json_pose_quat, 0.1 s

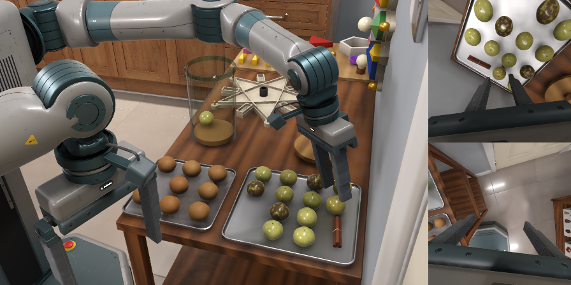R 605 -221 166, 0 0 -100, -27 -96 0, 128. L 830 178 63, 25 4 -97, -72 67 -16, 47. Base. Camera 925 -511 636, -39 73 -56, 90 44 -5
{"right": {"position": [0.605, -0.221, 0.166], "rotation": [0.001, 0.990, -0.138, 0.000], "gripper": 0.128}, "left": {"position": [0.830, 0.178, 0.063], "rotation": [0.125, -0.404, 0.905, -0.034], "gripper": 0.047}, "base": [0.000, 0.000, 0.000]}

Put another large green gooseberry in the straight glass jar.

{"left": {"position": [0.838, 0.179, 0.034], "rotation": [0.125, -0.405, 0.905, -0.038]}}
